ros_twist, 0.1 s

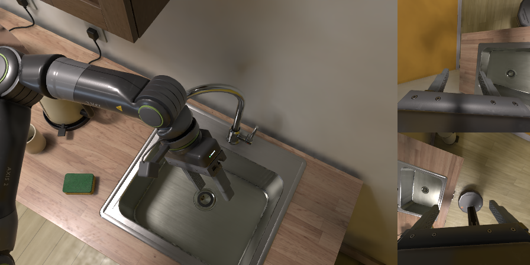R 597 93 1481, 0 0 -100, 0 -100 0, 110. L 480 431 1404, 45 -40 -80, -72 36 -59, 65. Camera 465 247 2039, -3 42 -91, 100 8 1

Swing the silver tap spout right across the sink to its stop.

right_twist: {linear: {x: 0.000, y: -0.002, z: 0.000}, angular: {x: 0.00, y: 0.00, z: 0.00}}
right_gripper: {position: 0.110}
left_twist: {linear: {x: 0.063, y: 0.019, z: -0.221}, angular: {x: -0.87, y: 0.15, z: 0.60}}
left_gripper: {position: 0.065}
